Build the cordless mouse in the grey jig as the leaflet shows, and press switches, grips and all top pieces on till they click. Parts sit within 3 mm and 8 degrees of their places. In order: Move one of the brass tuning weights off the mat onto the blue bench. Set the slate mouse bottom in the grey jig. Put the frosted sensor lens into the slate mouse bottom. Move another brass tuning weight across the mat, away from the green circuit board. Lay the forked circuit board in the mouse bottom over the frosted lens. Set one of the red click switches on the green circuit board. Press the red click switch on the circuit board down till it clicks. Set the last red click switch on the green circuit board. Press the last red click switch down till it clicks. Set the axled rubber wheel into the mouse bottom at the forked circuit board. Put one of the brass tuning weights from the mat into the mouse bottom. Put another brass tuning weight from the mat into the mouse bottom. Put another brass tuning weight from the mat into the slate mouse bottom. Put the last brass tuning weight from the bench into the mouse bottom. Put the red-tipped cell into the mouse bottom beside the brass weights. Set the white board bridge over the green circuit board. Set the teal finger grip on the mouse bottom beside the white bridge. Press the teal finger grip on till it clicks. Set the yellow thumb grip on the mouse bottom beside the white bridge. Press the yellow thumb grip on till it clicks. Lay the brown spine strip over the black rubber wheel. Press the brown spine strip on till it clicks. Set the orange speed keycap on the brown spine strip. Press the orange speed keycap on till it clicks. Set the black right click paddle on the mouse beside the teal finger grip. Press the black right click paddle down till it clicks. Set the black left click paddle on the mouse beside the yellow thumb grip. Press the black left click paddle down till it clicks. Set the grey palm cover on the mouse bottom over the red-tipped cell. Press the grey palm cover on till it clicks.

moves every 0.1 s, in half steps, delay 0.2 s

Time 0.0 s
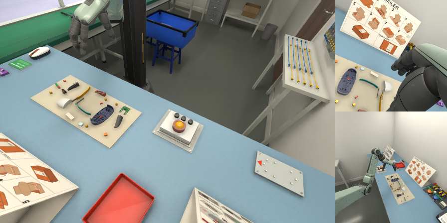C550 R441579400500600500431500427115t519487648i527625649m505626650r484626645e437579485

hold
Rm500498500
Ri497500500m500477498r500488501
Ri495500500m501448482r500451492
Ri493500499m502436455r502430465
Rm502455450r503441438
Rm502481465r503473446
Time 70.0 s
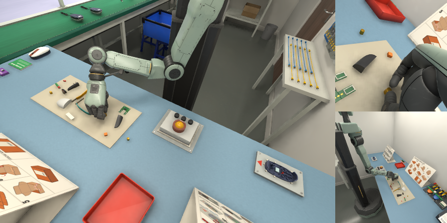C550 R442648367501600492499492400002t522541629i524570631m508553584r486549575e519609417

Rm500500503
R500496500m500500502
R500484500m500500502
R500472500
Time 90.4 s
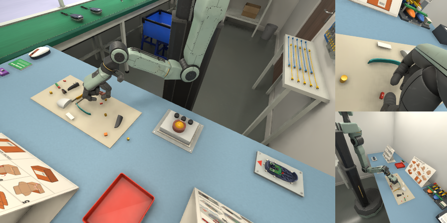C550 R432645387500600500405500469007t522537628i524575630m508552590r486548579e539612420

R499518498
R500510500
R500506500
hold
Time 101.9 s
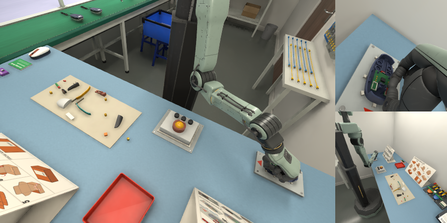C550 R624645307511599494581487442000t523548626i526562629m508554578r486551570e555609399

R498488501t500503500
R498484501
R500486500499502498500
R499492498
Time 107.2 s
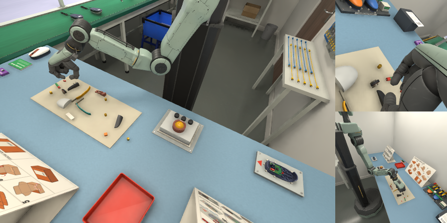C550 R391631408501600499400501502007t522537629i524575630m508553590r486549580e502603419

R449542552503522501500
R470540529501512504500
R487524511501506504500
hold
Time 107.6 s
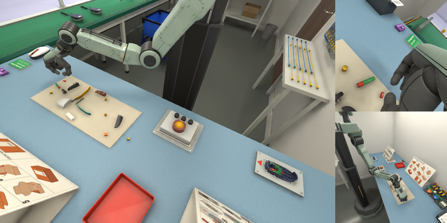C550 R377638421501600499403502522007t522537629i524575630m508553590r486549580e490597421

hold
hold
R500516500
R502532499
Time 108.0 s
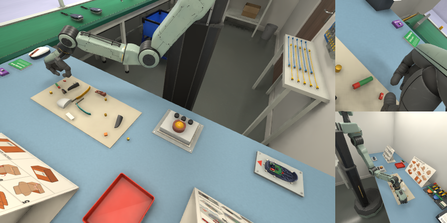C550 R374642424500600500403500526007t522537629i524575630m508553590r486549580e490597421

R502534499
R500524500
R500516500
R500510500
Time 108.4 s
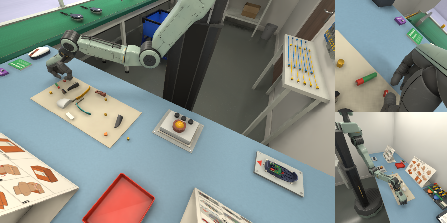C550 R375648424500600500403500526007t522537629i524575630m508553590r486549580e491597421

R500506500
hold
hold
Rt500501500i500498500
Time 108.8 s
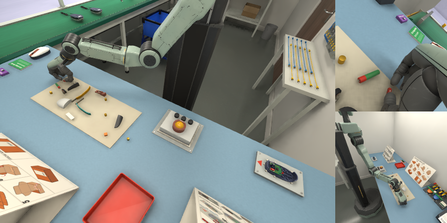C550 R375650424500600500403500526007t522537629i524575630m508553590r486549580e491597421

Rt500504500i500495500
Rt500504500i501495500
Rt500504500i501495500
Ri501495500
Rt500503500i500495500
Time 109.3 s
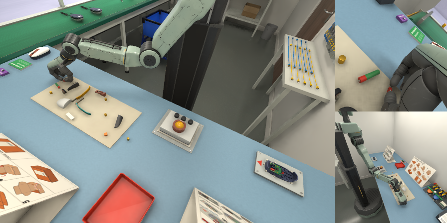C550 R374650424500600500403500526003t522540629i524572631m508553590r486549580e491597421

Rt500499499i500499499
Rt500501498i500498498m500500497r500500498
R502502499t501502498m500499496r500500496
R502498499t501504499i501497499
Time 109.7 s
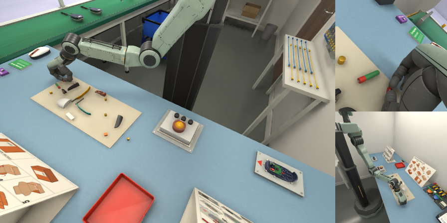C550 R374650424500600500403500526000t522542629i524568631m508553590r486549580e491597421

R500494500m500500496r500500496
R500486500m500500496r500500497
R500478500m500500496r500500497
R500468500i500497499m500500496r500501497
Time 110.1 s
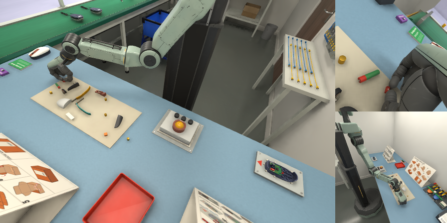C550 R375650424500600500403500526000t523542628i525568630m508552585r486549575e491597421

R500462500t500502499i500498499m500501497
R500474500m500501499r500501499
Rm500500501r500500501
Rm500500502
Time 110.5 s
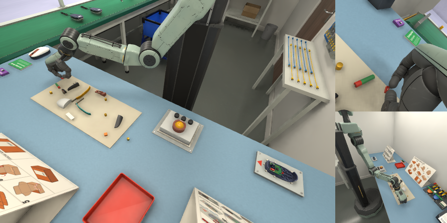C550 R375643424500600500403500526000t523543628i525568631m508552580r486550571e491597421

hold
R502496499
R509480490500496500500
R523462476500490500500
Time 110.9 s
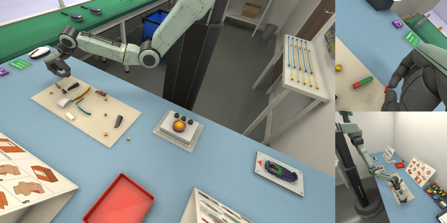C550 R375642424500600500403500526000t522543628i525568631m508553581r486550572e490597421

R547456454499482498500
R567458435501474497500
R577464427501468497500
R582472423499466496500i500497499
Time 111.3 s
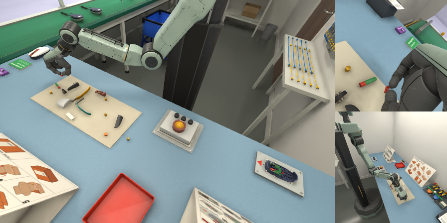C550 R380636418500600500402500519000t522543628i525568631m508553582r486550572e494599420

R584480424499466496500t500503499
R587482425500468496500m500500499r500501499
R588484427500468494500t500504499i501496498m500500498r500501498
R589488427498466494500m500500497
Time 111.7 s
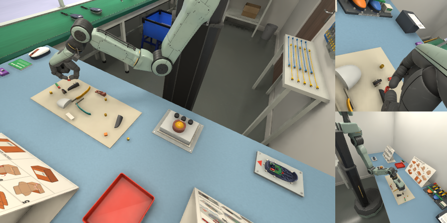C550 R398629402501600501400501494000t522543628i524568631m508553582r486550572e506605417

R590490428499466496500r500500498
R594490431500468496500
R594492433500468496500
R594492433500468496500
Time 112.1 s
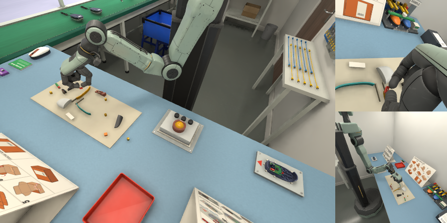C550 R417626386502600502405502470000t522543629i525567631m508553579r486551570e517608416

R595492435500468496500
R598494436499468496500
R600496437499468496500
R599496440500468496500
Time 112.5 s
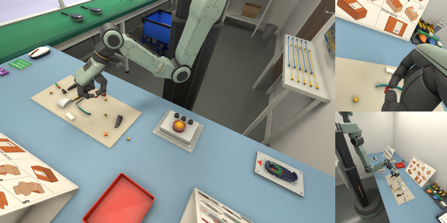C550 R438623372503600504415504448000t522543629i525567631m508553578r486550570e528611415

R600498442500468496500
R602498443500468496500
R605498444501466497500
R604498447501468497500
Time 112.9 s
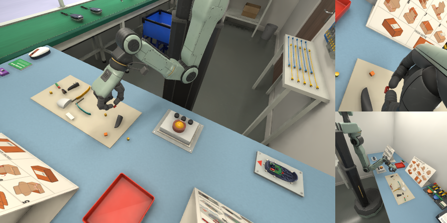C550 R460622359503600505429506429000t522543629i525567631m508553578r486550570e537612417

R605500449500468496500
R605500451499468496500
R606502452499468496500
R609500454501468497500
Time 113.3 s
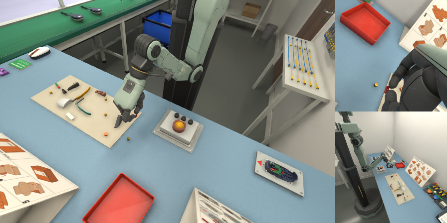C550 R483622348502600508449508414000t522543629i525567631m508553578r486550570e543612420

R609502455501468497500
R608502458500468496500
R609502460500466496500
R610502462501466497500
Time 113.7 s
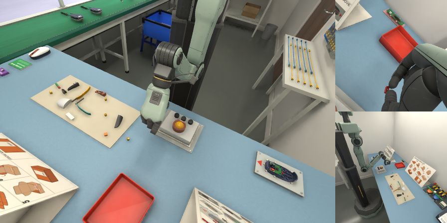C550 R506622338501600509471509405000t522543629i525567631m508553578r486550570e545612423

R610504464501468497500
R612506463500468496500
R613506465500466496500
R612506469499466498500
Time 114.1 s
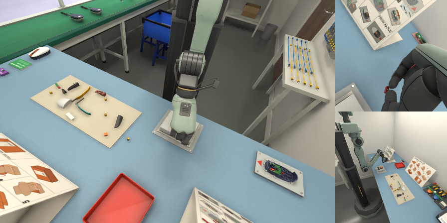C550 R527622331499599511492510401000t522543629i525567631m508553578r486550570e544612421

R613506471501466497500
R614508473501466497500
R614508473501466497500
R613510475501466497500
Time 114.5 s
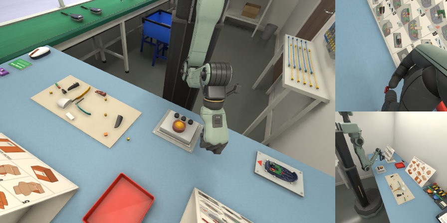C550 R552624324496599511517511402000t522543629i525567631m508553578r486550570e545612415

R614512477501466497500
R614512479501466497500
R613514482499466498500
R614518484499466498500
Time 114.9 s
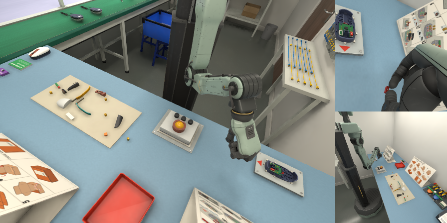C550 R579626318493599511545513412000t522543629i525567631m508553578r486550570e548611406

R615522486501464497500
R613526486501464497500
R609534488499466498500
R601542491499468498500
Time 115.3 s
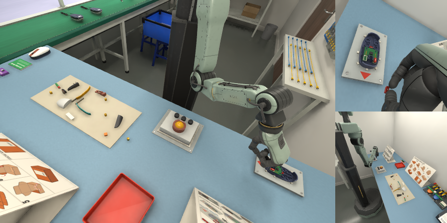C550 R604630315490599510566514427000t522543629i525567631m508553578r486550570e555609397

R571544496499476498500
R540540497499488498500
R516524498499496498500
R504508500
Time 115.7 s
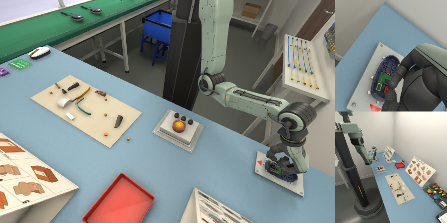C550 R623637313487599508580515442000t522543629i525567631m508553578r486550570e563606391

R500502500t501503498
Rt501502499i500497499m500500501r500500501
R500502500m500500502r500500502
R500506500498498501500m500500503
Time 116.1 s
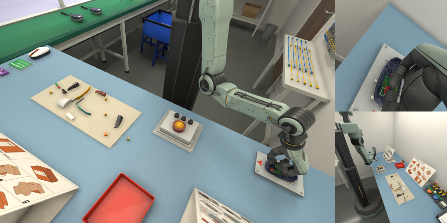C550 R627641313488599508582515445000t522543629i525567631m508553578r486550570e563606391

R499510498496498501500r500499502
R501512497
R502510499
R501508502
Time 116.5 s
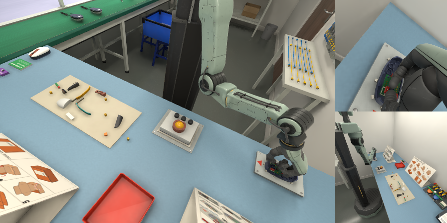C550 R626643312487599506583514446000t523542629i524567631m508553581r486550572e563606391

hold
R500502500t500503499m500500501r500500501
R500502500
R500502500
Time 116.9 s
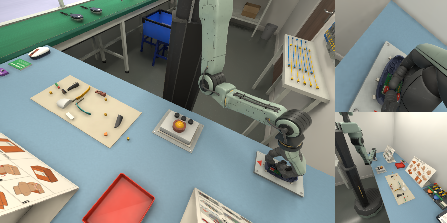C550 R627644312487599506583514446000t523542629i525567631m508553581r486549572e563606392

hold
hold
Rt500502499i500499499
Rt500499500i500499500
Ri500501500
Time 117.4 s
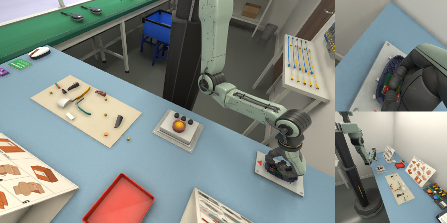C550 R627645312487599506583514446000t522542629i525567631m508553582r486549573e563606392

Rt500499500
Rt500499500i500502500
Rt500498500i500502500
Rt500495500i499505500
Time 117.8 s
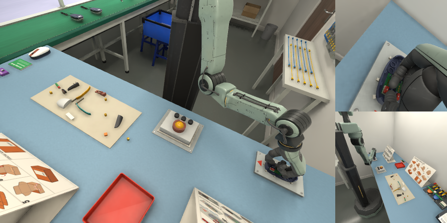C550 R627645312487599506583514446000t522541629i525568631m508553582r486549573e563606392

Rt500497500m500500501r500500501
Rt500499500
Ri499502500
R500498500i500502500
R500494500
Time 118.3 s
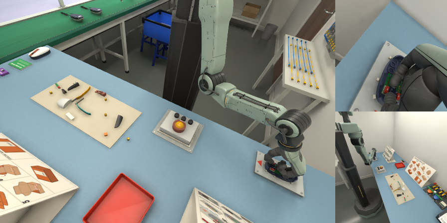C550 R627645312487599506583514446005t522538629i524572631m508553583r486549574e563606392

R500490500m500500501r500500501
R500486500m500500503r500499503
R498488501499500496500t500504500i500496500m500500506r500499505
R499492503495502487500t500505500i500495500
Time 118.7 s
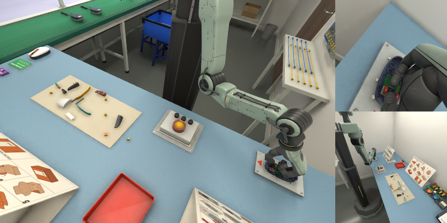C550 R627644312487599506583514446006t522538629i524574631m508553583r486549574e563606392

R497496503491504482500i501495500
R496496506489502478500t500503500i501495500r500500501
R498496505489502478500t500503500i501495500
R497498503489502478500t500503500i500495500
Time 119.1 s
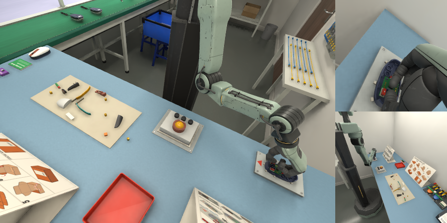C550 R627642312495600502583505444000t522543629i524570631m508553589r486548579e560608395

R498498501492502484500t500504500i500496500
R499500503t500504500
Rt500500499
Rt501502498i501496498m500500499r500500499
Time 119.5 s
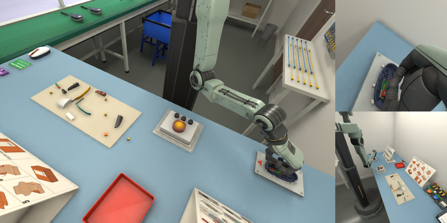C550 R627641313511599494581488443000t522547629i525564631m508553589r486548580e555610402

Rm500500496r500500497
R501504502500502500500t501504498i501496498r500500496
R503514503500504500500t500502499i500498499m500500496r500500496
R504516505500504500500m500500496r500500497
R503512501t500502499r500501498
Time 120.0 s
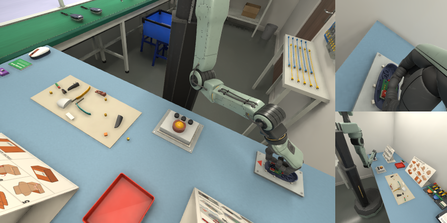C550 R627641313511599494581488443000t523547628i526562631m508553586r486548577e555610403

R500510500r500501498
R500512500r500501499
R500516500
R498520501t501504499i501497499m500500499r500500499
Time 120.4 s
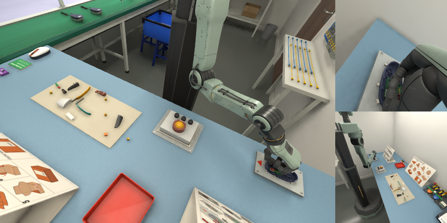C550 R628644314510599494580488441000t522547628i525562631m508553582r486549574e554610404

R500524500t500504499m500500498r500501498
R500528500m500500497r500501497
R500530500i500497499
Rm500501498
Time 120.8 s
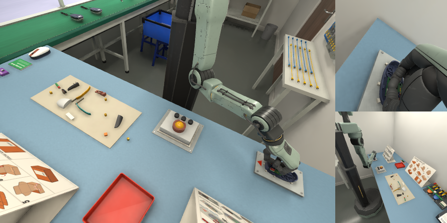C550 R628645314511599494580487441000t522548627i526562630m508553581r486550572e554610404

R500524500r500500499
R500512500
R498502501
R498494501
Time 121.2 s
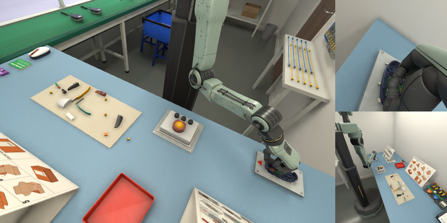C550 R628645314511599494580488441000t522548626i525562629m508554578r486551570e554610404

R497484499
R496476495499496498500t501503499
R496480495
R497492499500498500500
